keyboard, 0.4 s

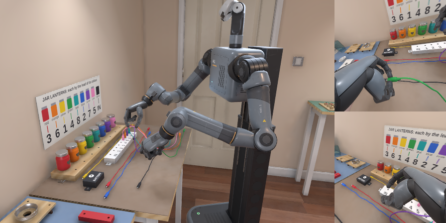R -171 437 1103, -7 86 -50, -100 -6 2, 14, tips 24 25 123, 25 67 124, 6 44 75, -13 40 66. L -61 499 903, 0 94 33, 96 -10 27, 0, tips 16 -34 107, 25 -55 108, 6 -45 64, -14 -42 57. Base. Camera 617, 0 31 95, 100 -1 0

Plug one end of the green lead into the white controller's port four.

R> d34 f4 s65 k12 q1 L> a39 r6 w51 i15 q4 l1 thumb 0 -1 -1
